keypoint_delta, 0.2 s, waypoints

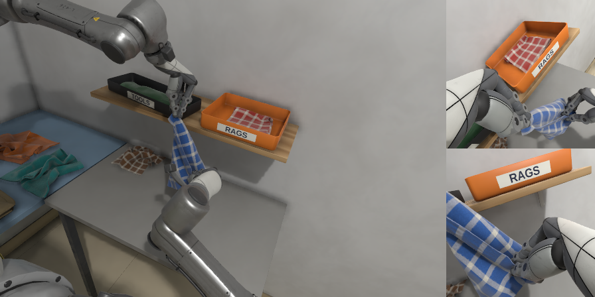R -20 503 562, -39 61 69, 82 -10 56, 0, tips 17 43 135, 26 53 135, 6 52 136, -11 51 131. L -80 317 607, -7 99 -13, -69 -14 -71, 0, tips 17 -43 134, 24 -51 135, 7 -54 135, -12 -52 131. Base. Camera 752, 7 57 82, 99 -13 0

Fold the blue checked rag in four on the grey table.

R504485508502523475500524478t503526490i496489495m500492496r500501500 L487506503494498492498501501t502479491i497512495m499506497r500500500
